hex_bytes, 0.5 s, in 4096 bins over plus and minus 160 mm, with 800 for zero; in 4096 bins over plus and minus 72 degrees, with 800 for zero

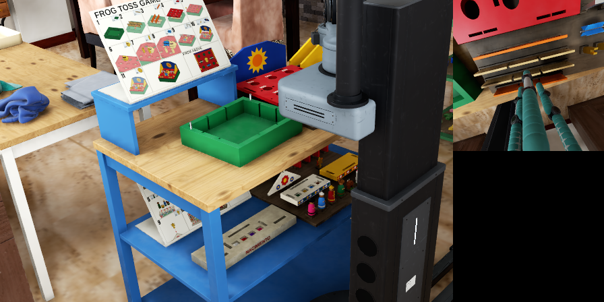R 306 708 1798, 0 100 1, 41 -1 91, 36. Base. Camera 816, -4 46 89, 100 8 0

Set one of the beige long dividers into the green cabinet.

7E27D9AC88067FD7F1B71800800800
